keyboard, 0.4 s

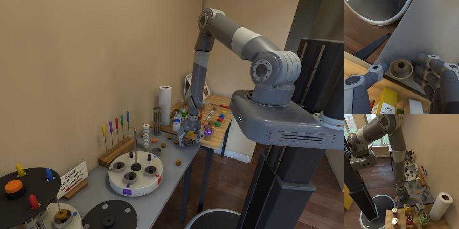R 142 649 969, -1 99 10, -99 0 -12, 66, tips 0 -46 176, 30 43 178, 0 44 179, -30 43 178. Base. Camera 677, 2 44 90, 100 -5 0

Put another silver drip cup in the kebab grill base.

> x29 thumb 0 10 0 middle 0 -10 0
